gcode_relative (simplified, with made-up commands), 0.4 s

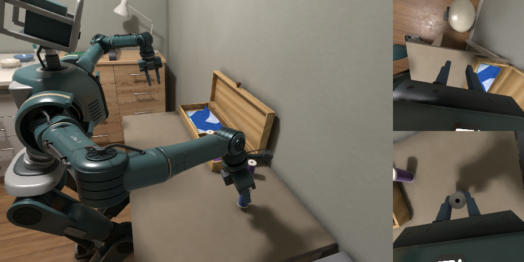R 537 -420 857, 34 -3 -94, -8 -100 1, 32. L 386 301 968, 17 0 -98, 98 0 17, 36. Base. Camera 230 -833 1354, 29 81 -51, 95 -30 5

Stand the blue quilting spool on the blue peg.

T1 G91 G1 X-0.1 Y1.7 Z42.7 A0.0 B0.0 C0.0 S25.8
